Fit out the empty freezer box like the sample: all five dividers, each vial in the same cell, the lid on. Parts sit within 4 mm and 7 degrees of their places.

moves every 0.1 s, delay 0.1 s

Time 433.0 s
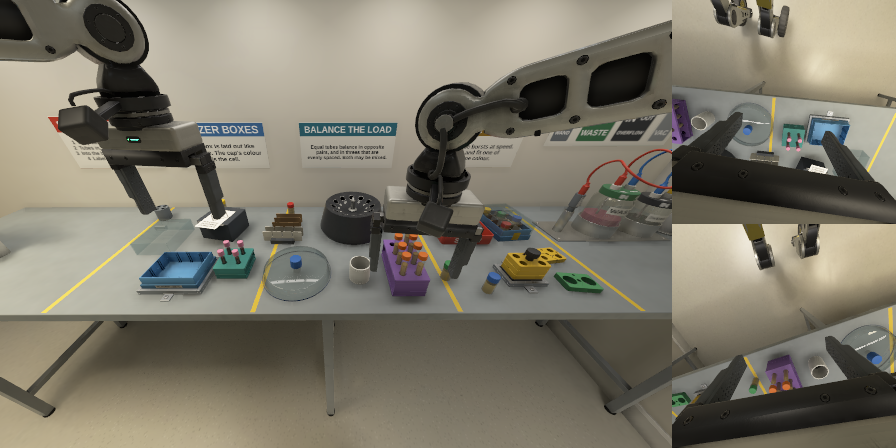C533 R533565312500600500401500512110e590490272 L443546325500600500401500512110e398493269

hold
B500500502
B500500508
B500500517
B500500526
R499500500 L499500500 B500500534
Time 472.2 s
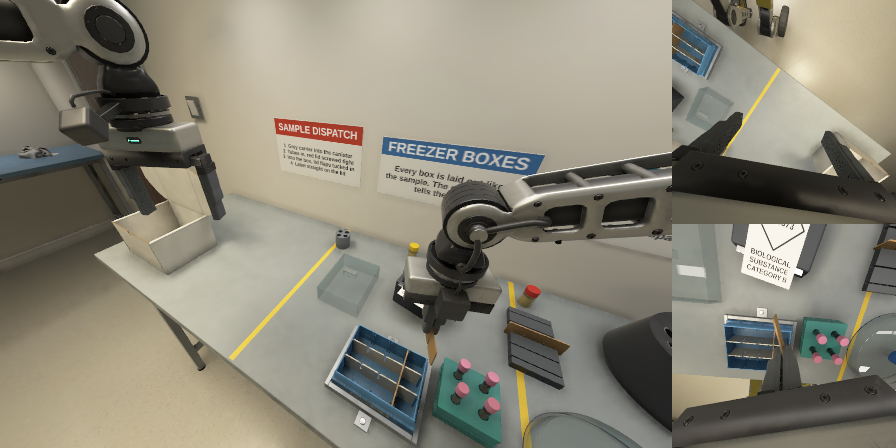C533 R539589302501600500597499476001e604510275 L443546325500600500401500512110e397493269

R463519491500520500500
R476522494500513501500
R489522497500507501500
R496518499
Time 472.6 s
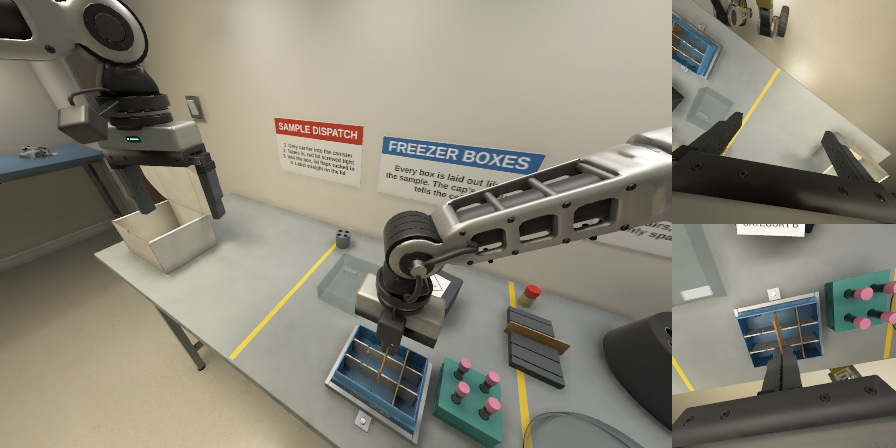C533 R525597298501600500588499452001e589509285 L443546325500600500401500512110e398493269

R499512500
R500506501
R500503501
hold
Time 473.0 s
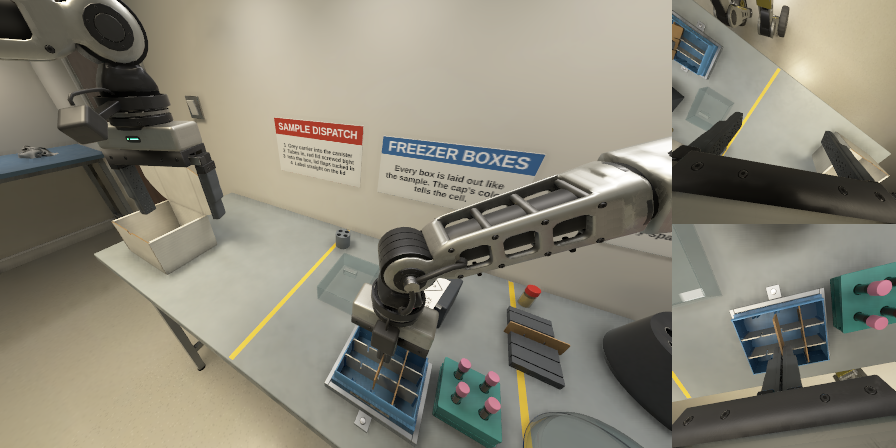C533 R524601298500600500587500451001e587512287 L443546325500600500401500512110e398493269

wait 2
R501501500
R501503500
R500505500
R500506500
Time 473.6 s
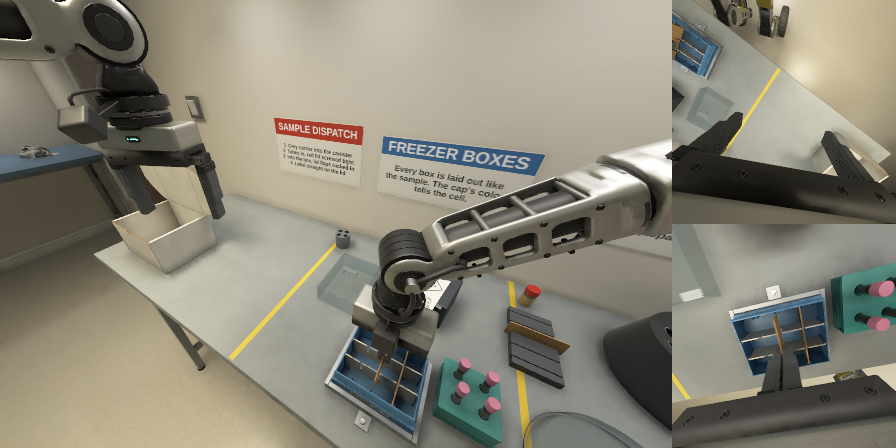C533 R524602298500600500587500451001e587513288 L443546325500600500401500512110e398493269

R501506500501501500500
R501506500
R500506500
R499506501
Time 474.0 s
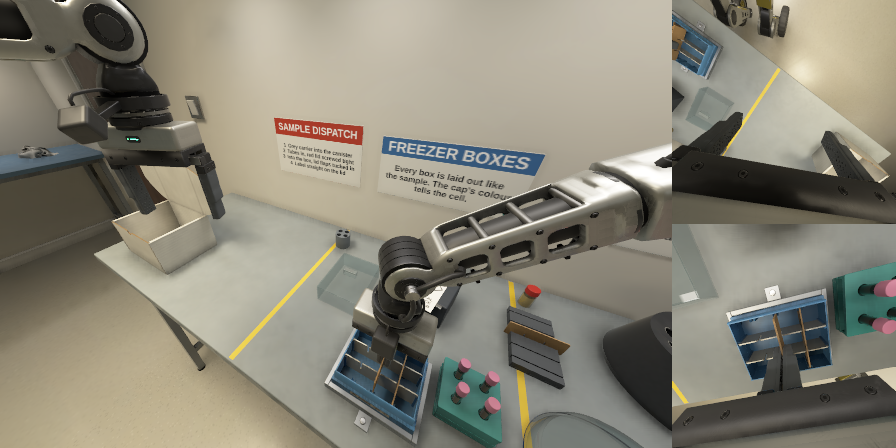C533 R524604298500600501587500450001e586514288 L443546325500600500401500512110e398493269

R500506500
R500506500
R500506500
R500505500
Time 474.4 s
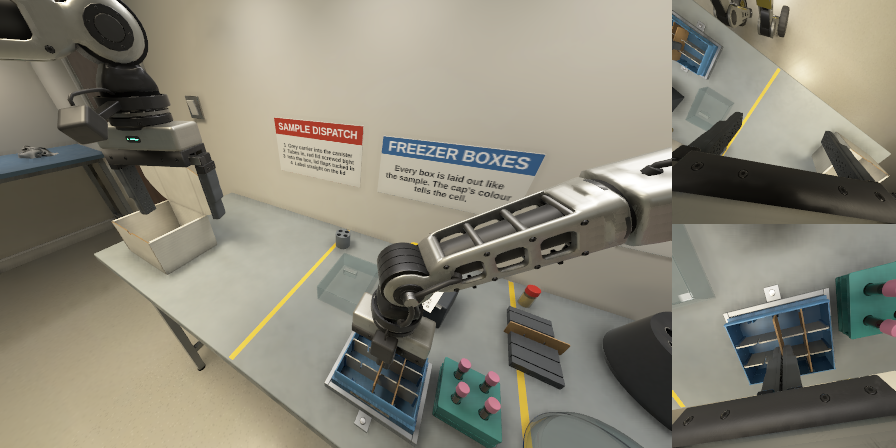C533 R524607299500600501587500450001e586516289 L443546325500600500401500512110e398493269

R500505500
R500506500
R500506500
R500506500
